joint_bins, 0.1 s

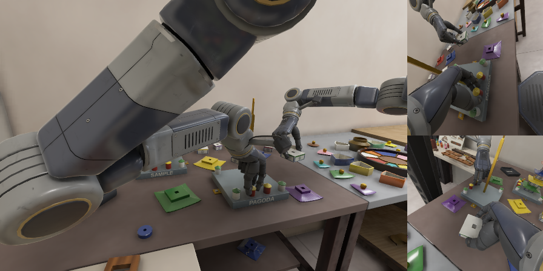R joints 40 63 -84 62 103 -98 -72, 418 -178 70, -41 -11 -91, -24 97 -1, 34, tips 15 13 124, 14 80 125, 6 45 62, -10 43 56, -22 42 51. L joints 80 45 -131 127 26 -57 10, 286 60 45, 0 0 -100, -58 81 0, 18, tips 14 -29 124, 24 -62 125, 4 -62 125, -10 -43 56, -22 -42 51. Torso joints 562. Camera -125 319 334, 92 -27 -29, -28 -96 1

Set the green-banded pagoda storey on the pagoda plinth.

135 129 128 140 131 135 145 51 128 128 128 128 128 128 128 128 128 128 128 128 128 128 128 126 131 137 134 137 122 126 82 128 128 128 128 128 128 128 128 128 128 129 129 128 128 130 128
